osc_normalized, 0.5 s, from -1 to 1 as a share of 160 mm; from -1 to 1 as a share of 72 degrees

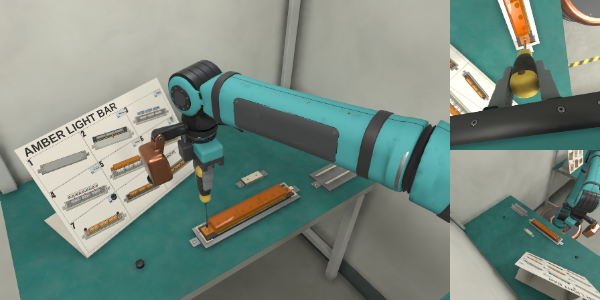R 499 99 202, 0 0 -100, -99 16 0, 31. Camera 26 399 732, 62 -47 -63, -61 -79 -1

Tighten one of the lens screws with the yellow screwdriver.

[-0.008, 0.000, -0.022, 0.001, -0.004, 0.570, 0.61]
